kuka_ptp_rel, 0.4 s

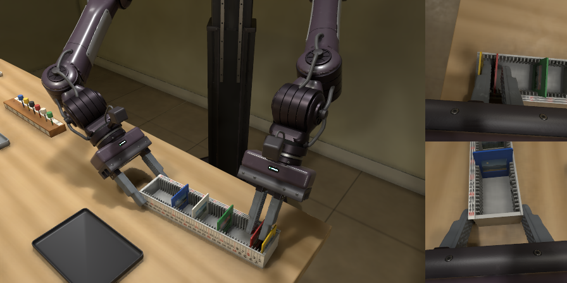R joints 27 9 1 35 -56 -20 -24, 585 -117 19, 36 67 -65, 88 -47 0, 62. L joints 39 0 -17 34 -21 -38 6, 694 91 49, 46 -24 -86, -46 -89 0, 13. Torso joints 845. Camera 1089 56 490, -82 -8 -56, -10 99 0

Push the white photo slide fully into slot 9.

R: GRIP(52.0)
L: PTP_REL {A1 -0.40, A2 0.19, A3 0.07, A4 1.15, A5 -0.27, A6 -0.67, A7 0.30}
